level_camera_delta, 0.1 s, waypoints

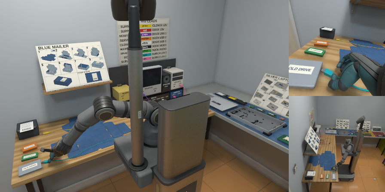R -535 735 815, -56 82 -12, -21 0 98, 13, tips 14 21 90, 14 57 91, 5 37 62. Base. Camera 753, 0 40 92, 100 1 0

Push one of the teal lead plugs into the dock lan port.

R486522498499502501500t500500500m500500499 B500501500
